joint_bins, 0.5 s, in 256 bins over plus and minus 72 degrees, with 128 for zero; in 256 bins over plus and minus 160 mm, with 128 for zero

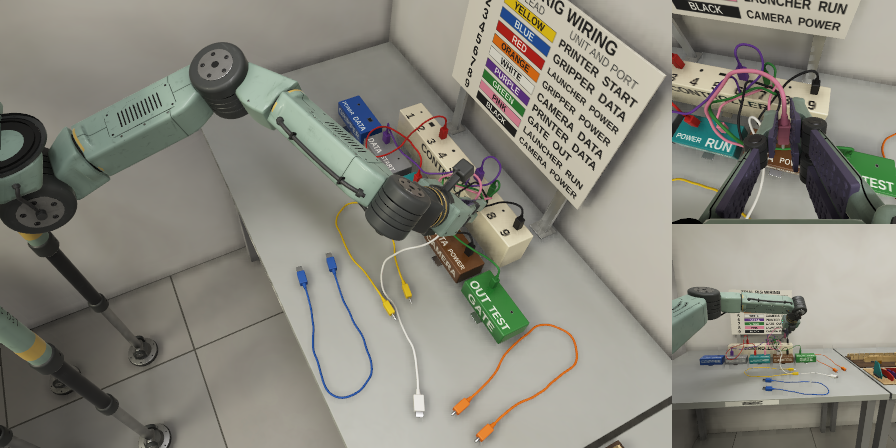R joints -11 107 97 80 -57 -85 89, 918 -227 185, 73 26 -63, 33 -94 0, 11. Torso joints 593. Base. Camera 523 -655 896, 19 54 -82, 94 -33 0

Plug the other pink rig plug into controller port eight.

129 129 131 128 132 131 127 0 128 128 128 128
